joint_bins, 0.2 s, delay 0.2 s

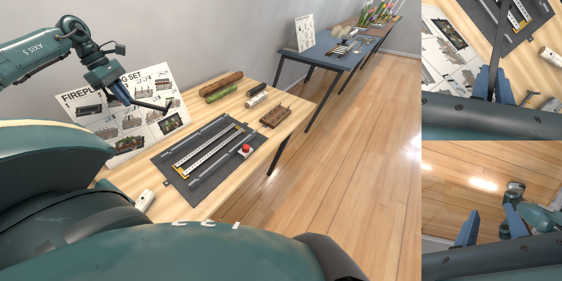R joints 73 84 -81 142 -98 87 -49, 276 -290 132, 0 -1 -100, -95 -30 0, 42. L joints 80 99 -72 89 -67 94 -71, 337 534 236, 13 -36 -92, -90 -43 4, 12. Torso joints 398. Base. Head 33 46. Camera 97 44 527, 58 38 -72, 54 -84 0

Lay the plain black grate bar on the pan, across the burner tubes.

128 128 128 128 128 128 128 97 119 103 124 121 132 119 95 1 128 128 128 128 128 128
